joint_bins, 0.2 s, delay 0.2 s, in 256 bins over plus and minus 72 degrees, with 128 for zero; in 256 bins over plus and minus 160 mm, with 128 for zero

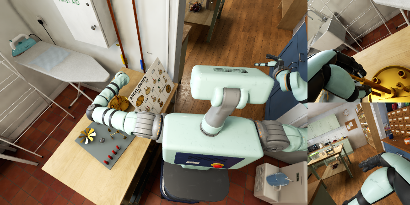R joints -3 85 21 138 -156 65 -64, 436 -323 1302, 71 60 -37, 65 -76 3, 81, tips 13 -10 103, 18 89 104, 3 90 105. L joints 20 75 -27 97 87 -125 161, 381 551 1001, 0 0 -100, 14 -99 0, 17, tips 13 -24 104, 20 -55 105, 5 -54 105. Torso joints 373. Base. Camera -234 143 1871, 54 11 -83, 11 -99 -6

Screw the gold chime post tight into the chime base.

128 128 128 128 128 128 128 255 128 128 128 128 128 128 128 128 128 128 128 128 128 128 128 128 56 128 128 128 128 128 128 128 128 128 128 128 128 128
